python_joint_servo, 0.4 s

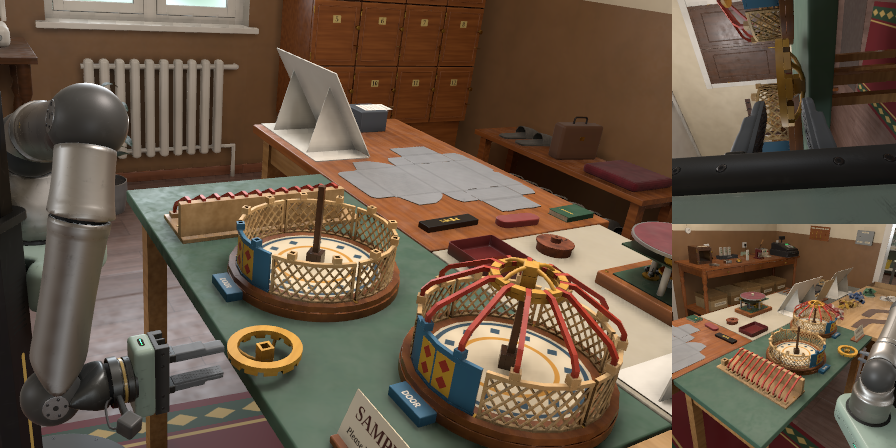R joints 132 64 -15 108 94 103 -80, -186 -433 11, 65 -76 0, 0 0 -100, 34. Torso joints 485. Base. Camera -963 -712 596, 91 14 -39, 19 -98 10
arm.servo_j([2.301, 1.116, -0.258, 1.879, 1.632, 1.795, -1.405])
arm.gripper.move(0.034)
torso.move(0.485)
base.move(0.000, 0.000, 0.000)

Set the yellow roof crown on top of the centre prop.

arm.servo_j([2.299, 1.125, -0.253, 1.874, 1.637, 1.793, -1.407])
